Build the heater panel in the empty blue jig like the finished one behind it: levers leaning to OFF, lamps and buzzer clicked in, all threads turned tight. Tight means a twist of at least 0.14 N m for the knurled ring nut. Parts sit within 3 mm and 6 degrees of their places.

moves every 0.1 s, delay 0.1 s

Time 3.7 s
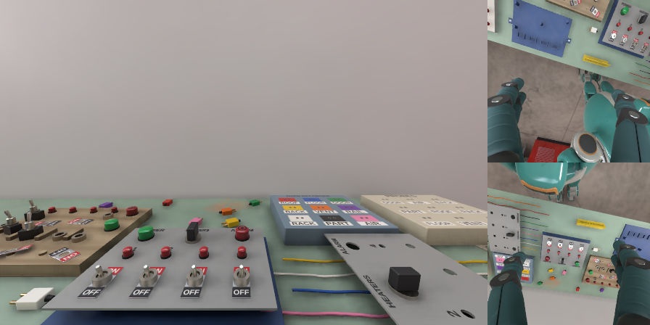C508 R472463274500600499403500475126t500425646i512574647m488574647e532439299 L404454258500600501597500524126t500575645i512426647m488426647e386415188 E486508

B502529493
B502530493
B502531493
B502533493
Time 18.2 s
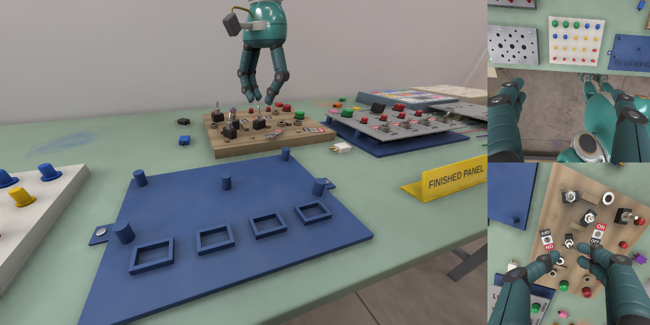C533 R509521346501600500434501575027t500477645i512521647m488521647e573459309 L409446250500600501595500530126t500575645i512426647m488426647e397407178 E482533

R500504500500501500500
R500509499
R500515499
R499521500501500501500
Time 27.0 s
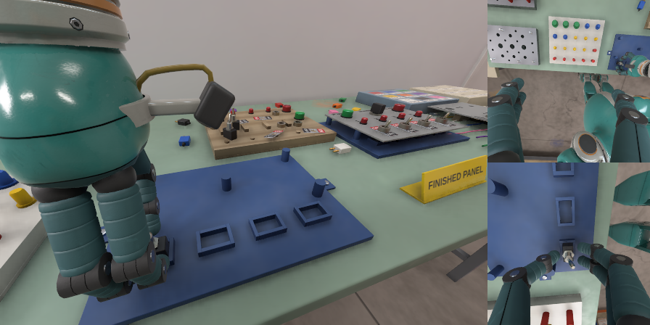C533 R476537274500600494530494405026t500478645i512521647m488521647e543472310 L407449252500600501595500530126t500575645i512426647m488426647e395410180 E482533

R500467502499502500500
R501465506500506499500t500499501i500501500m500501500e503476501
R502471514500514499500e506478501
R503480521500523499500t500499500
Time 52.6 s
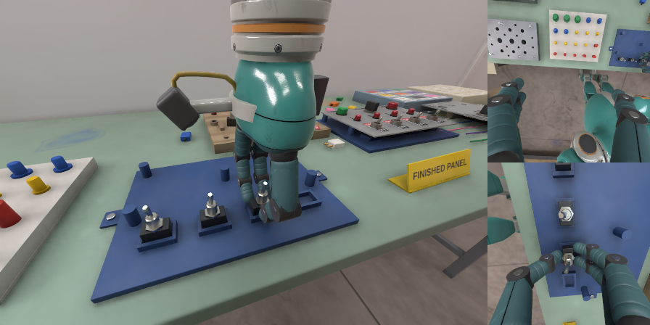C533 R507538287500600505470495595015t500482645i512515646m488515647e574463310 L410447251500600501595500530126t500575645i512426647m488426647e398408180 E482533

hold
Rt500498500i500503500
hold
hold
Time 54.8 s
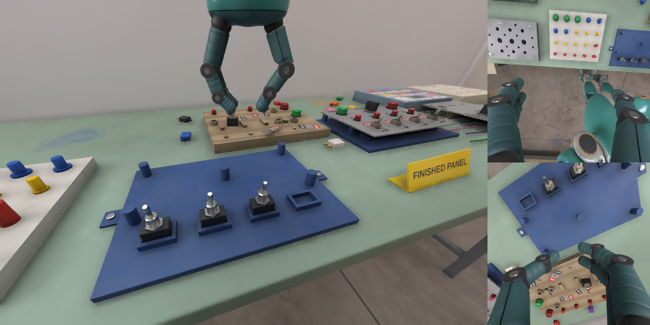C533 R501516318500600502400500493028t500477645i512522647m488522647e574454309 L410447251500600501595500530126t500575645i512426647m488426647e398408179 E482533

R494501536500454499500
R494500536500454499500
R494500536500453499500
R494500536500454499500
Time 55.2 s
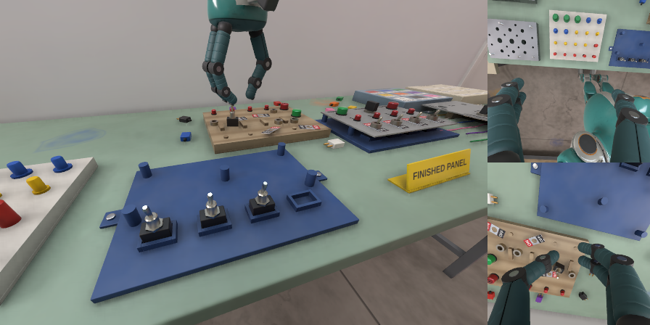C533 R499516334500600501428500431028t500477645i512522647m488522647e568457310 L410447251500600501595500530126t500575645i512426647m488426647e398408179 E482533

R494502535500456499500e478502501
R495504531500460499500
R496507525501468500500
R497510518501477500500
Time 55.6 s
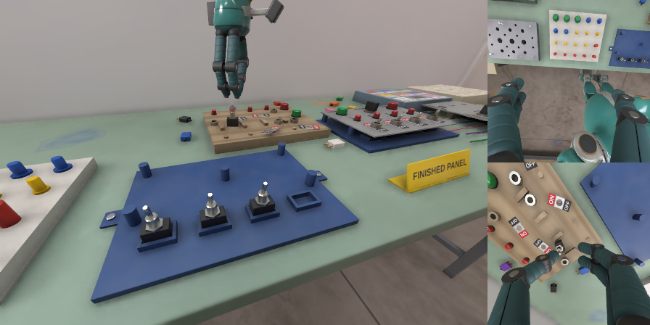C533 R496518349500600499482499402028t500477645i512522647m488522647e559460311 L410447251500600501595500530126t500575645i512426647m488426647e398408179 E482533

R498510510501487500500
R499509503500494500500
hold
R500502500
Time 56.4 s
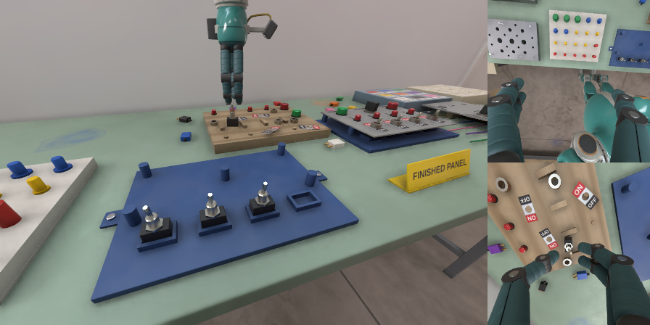C533 R495523353500600500499500400028t500477645i512522647m488522647e557462311 L410447251500600501595500530126t500575645i512426647m488426647e398408179 E482533

R499517501
R499521501
R499521501501499500500
R500518501
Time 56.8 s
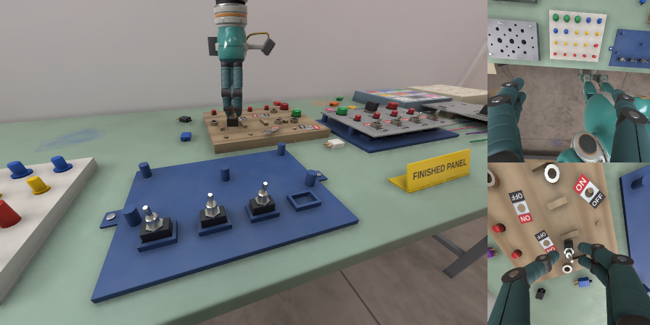C533 R495531353500600500499500400028t500477645i512522647m488522647e556467311 L410447251500600501595500530126t500575645i512426647m488426647e398408180 E482533

R500512500
R500506500
R500502500
hold
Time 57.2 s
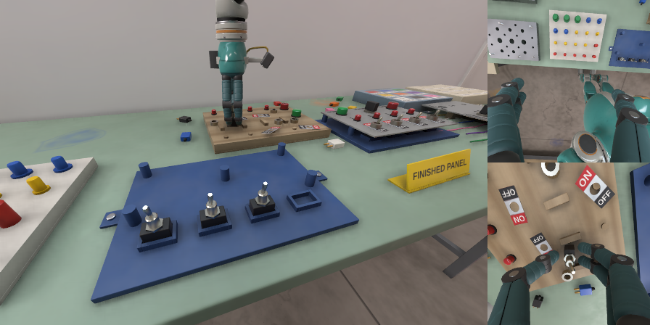C533 R495534353500600501500501400028t500477645i512522647m488522647e556469311 L410447251500600501595500530126t500575645i512426647m488426647e398408179 E482533

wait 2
Rt500504500i500495500m500495500
hold
Rt500504500i500495500m500495500
Rt500504501i500495500m500495500
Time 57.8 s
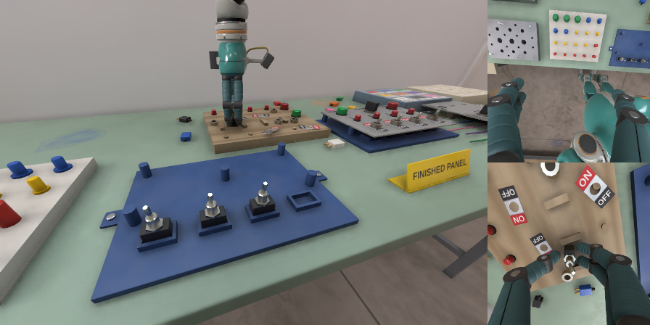C533 R495534353500600501500501400020t500480645i512518647m488518647e556469311 L410447251500600501595500530126t500575645i512426647m488426647e398408179 E482533

Rt500504501i500495500m500495500
Rt500505500i500495500m500495500
Rt500501500i500495500m500494500
Rt500504499i500498499m500497499
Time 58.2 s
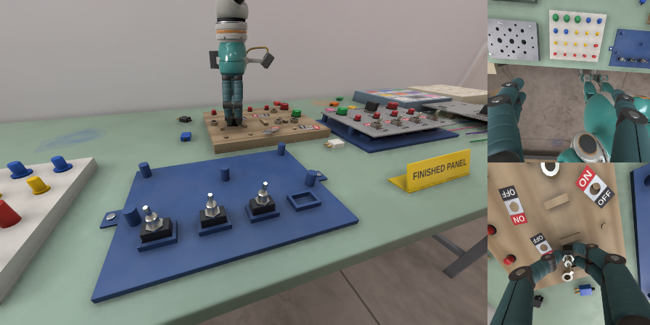C533 R495534353500600501500501400013t500483646i512513647m488513647e556469311 L410447251500600501595500530126t500575645i512426647m488426647e398408179 E482533

Rt500508496i500495497m500495497
Rt500513494i500493496m500493496
Rt500512495i500492497
Rm500492497
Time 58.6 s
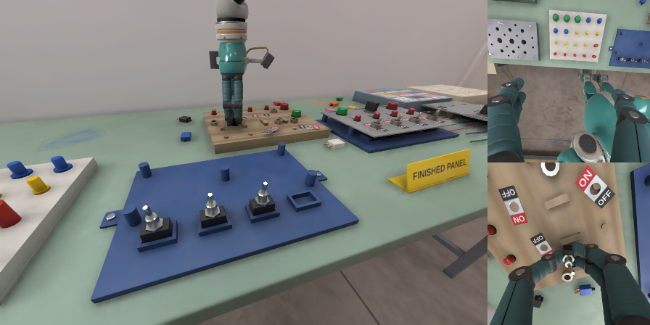C533 R495534353500600501500501400011t500485645i512513646m488513646e556469311 L410447251500600501595500530126t500575645i512426647m488426647e398408179 E482533

hold
hold
R499496500
R499489500
R500480500e500486500
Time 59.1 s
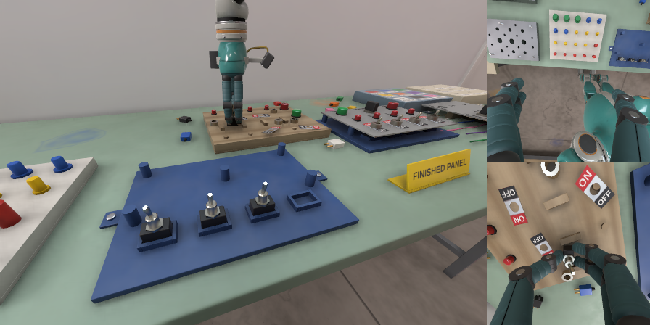C533 R495533353500600501500501400011t500485645i512513646m488513646e556468311 L410447251500600501595500530126t500575645i512426647m488426647e398408179 E482533

R501473498e502483500
R503470493500499500500e509483501
R507472485499498500500e516485501
R512478473499496500500e527487500
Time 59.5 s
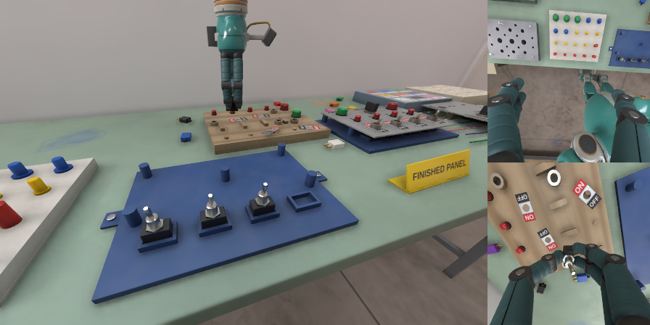C533 R495523352500600501501501400011t500485645i512513647m488513646e558462311 L410447251500600501595500530126t500575645i512426647m488426647e398408179 E482533

R516485463500495500500e535489498
R521495453500493500500e539494496
R523499447499492500500e540495494
R524500446499492500500
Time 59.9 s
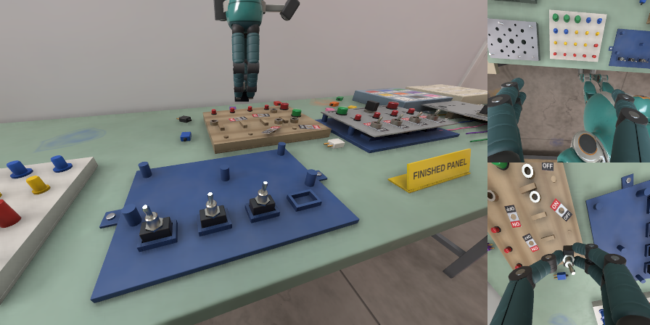C533 R504516333500600501510501401011t500485645i512513647m488513646e577456309 L410447251500600501595500530126t500575645i512426647m488426647e398408179 E482533

R524501445499493500500
R524500445499493500500
R524501445499492499500
R521505451499493499500e520496492
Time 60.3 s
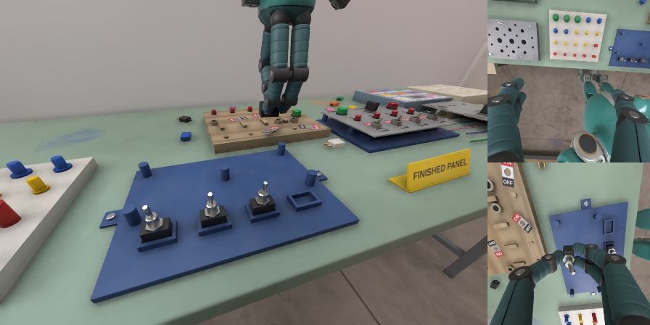C533 R513516312499600501520501402011t500485645i512513647m488513646e588455306 L410447251500600501595500530126t500575645i512426647m488426647e398408179 E482533

R517510459498494500500e515499494
R512518470498495500500
R508525482
R503526492500499500500
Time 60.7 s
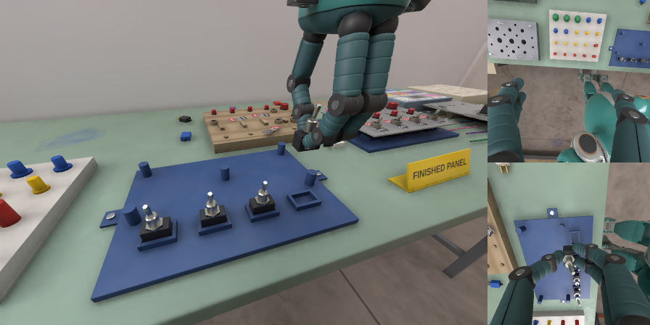C533 R522522293500600500529500404011t500485645i512513647m488513646e595457304 L410447251500600501595500530126t500575645i512426647m488426647e398408180 E482533

R501525497
R500519499
R500511501
R500505501
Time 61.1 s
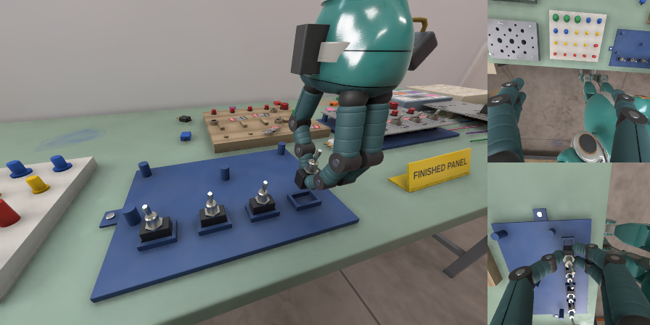C533 R522531291500600500530500405011t500485645i512513647m488513646e594462304 L410447251500600501595500530126t500575645i512426647m488426647e398408180 E482533

Rt500509497i500491497m500491497
hold
R500500500
hold
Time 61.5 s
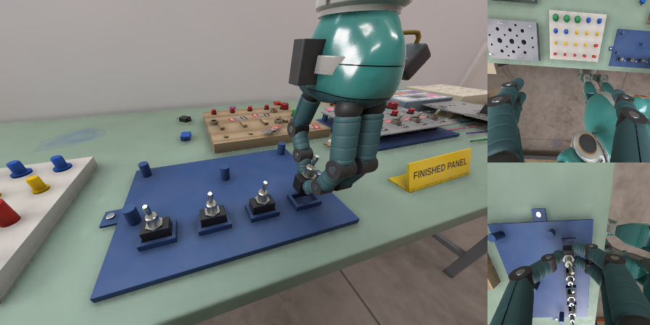C533 R522532292500600500530500405011t500485645i512513646m488513646e594462304 L410447251500600501595500530126t500575645i512426647m488426647e398408180 E482533

R500502500499499500500
R501505500499499499500
R501506500499499499500
R500506500499499499500
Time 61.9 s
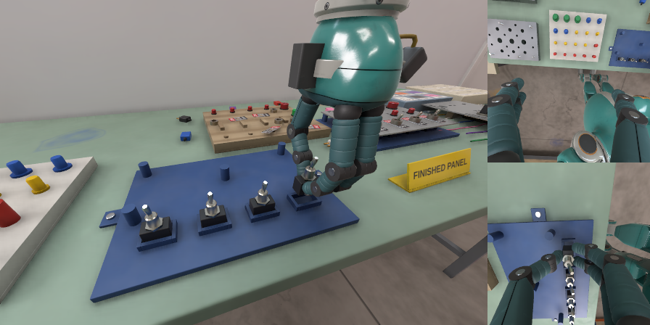C533 R522533292501600499531499405011t500484645i512513646m488513646e594463304 L410447251500600501595500530126t500575645i512426647m488426647e398408180 E482533

R500505500499499499500
R500505500
R500505500
R500505500
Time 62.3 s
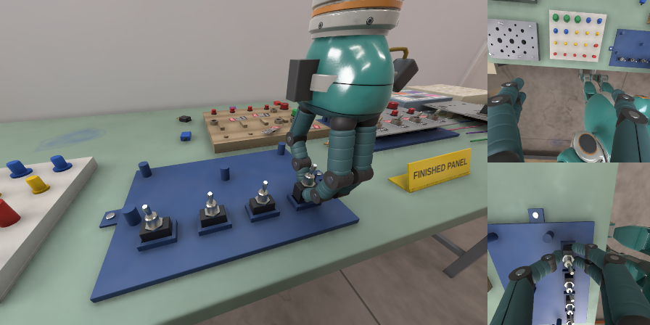C533 R522536292502600498532497405011t500484645i512513646m488513646e593465305 L410447251500600501595500530126t500575645i512426647m488426647e398408180 E482533

R500505500
R500504500
R500503500
hold
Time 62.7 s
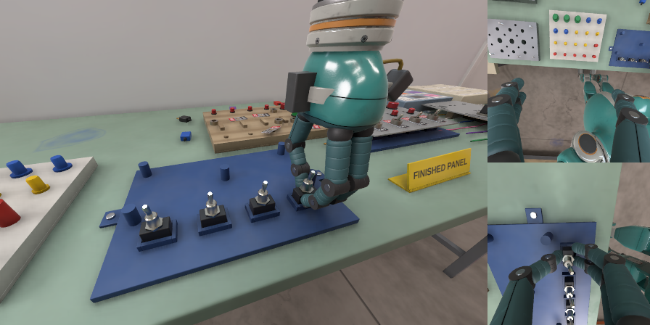C533 R522537292502600498532497405011t500484645i512513646m488512646e593466305 L410447251500600501595500530126t500575645i512426647m488426647e398408180 E482533

hold
R500500500
hold
hold
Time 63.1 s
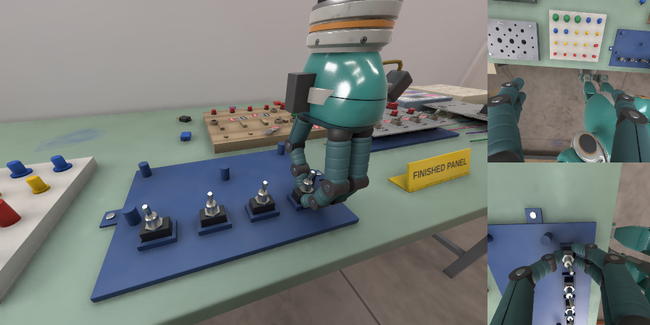C533 R522537292502600498532497405011t500484646i512513646m488512646e593466305 L410447251500600501595500530126t500575645i512426647m488426647e398408180 E482533

hold
Rt500509497i500493497m500494498
Rt500503499i500497499m500498499
Rt500499500i500501500m500501500
Rt500498500i500502500m500502500
Rt500497500i500503500m500503500
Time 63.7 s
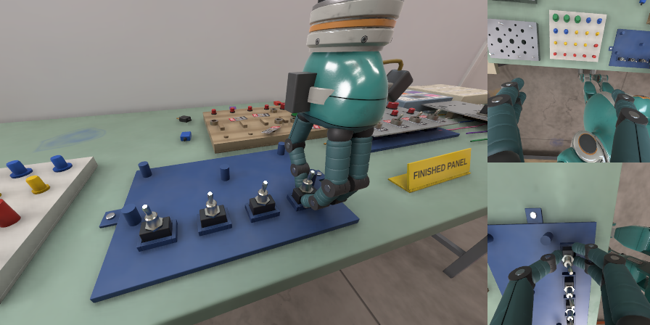C533 R522537292502600498532497405014t500483646i512514647m488514647e593466305 L410447251500600501595500530126t500575645i512426647m488426647e398408180 E482533

Rt500496500i500504500m500504500
Rt500496500i500506500m500506500
hold
hold
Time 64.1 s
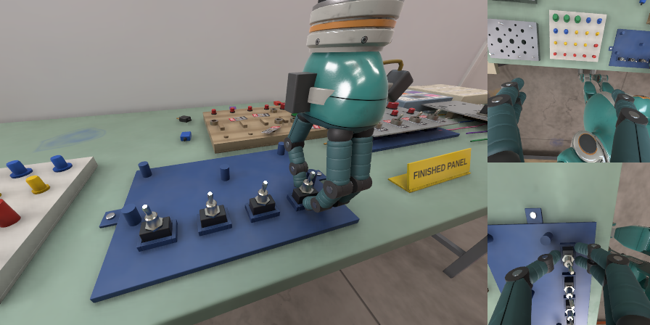C533 R522537291502600498532497405023t500479646i512519647m488519647e593466305 L410447251500600501595500530126t500575645i512426647m488426647e398408180 E482533

hold
Rm500501500
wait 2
R500496500
R500489500
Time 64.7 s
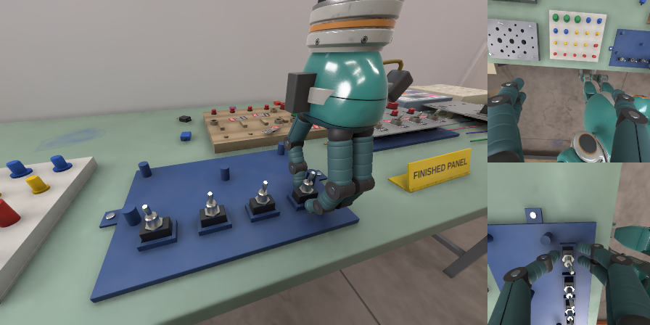C533 R522537291502600498532497405026t500478646i512521647m488521647e593466305 L410447251500600501595500530126t500575645i512426647m488426647e398408180 E482533

R500479500
R500470501
R503465501499504500500
R507465502499509500500t500496500i500504500m500504500
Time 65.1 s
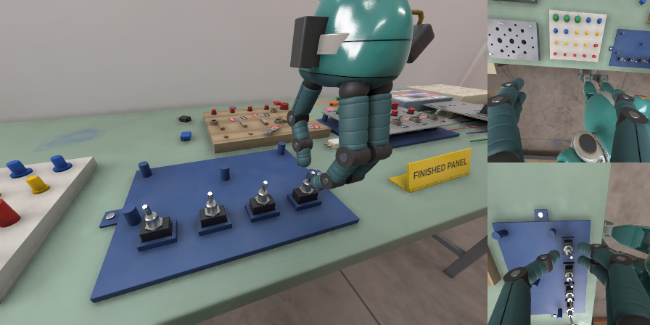C533 R523525292502600498530497404026t500478646i512521647m488521647e595459304 L410447251500600501595500530126t500575645i512426647m488426647e398408180 E482533

R515473505500519499500t500493500i500507500m500507500
R522482508501528499500
R529491510501537499500i500504500
R534498511500543499500e534488476
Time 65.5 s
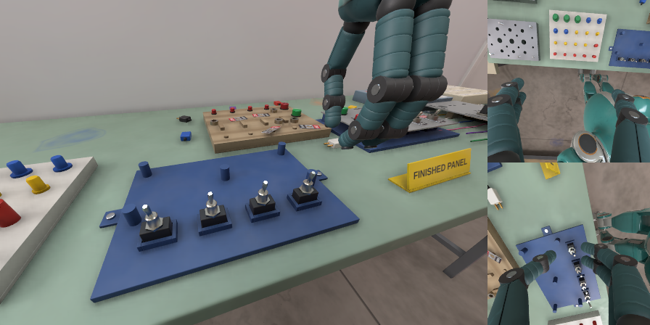C533 R532516295502600498489498401039t500471646i512527647m488527647e605452298 L410447251500600501595500530126t500575645i512426647m488426647e398408180 E482533

R536500512500545500500
R536500512501546499500
R536501512501546499500
R536500512501545499500
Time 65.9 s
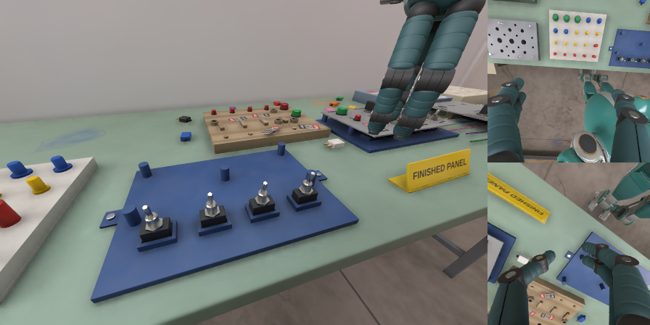C533 R548517300501600498428499431040t500471646i512528647m488528647e619449285 L410447251500600501595500530126t500575645i512426647m488426647e398408180 E482533

R536500512501545499500
R536500512501546499500
R536500512501547499500
R536500512501546499500
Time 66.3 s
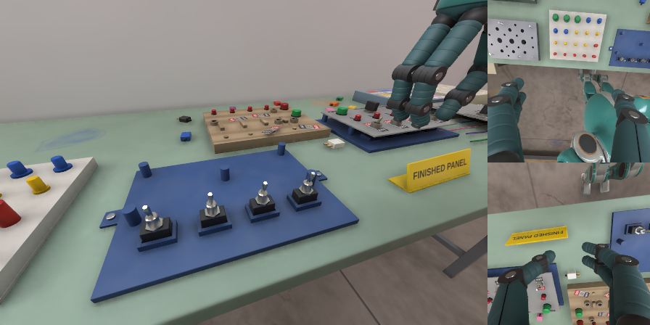C533 R563516305501600498400501494040t500471646i512528647m488528647e628446273 L410447251500600501595500530126t500575645i512426647m488426647e398408179 E482533

R536500511501546499500
R535500511501546499500
R535500511501545500500
R537500512501546500500
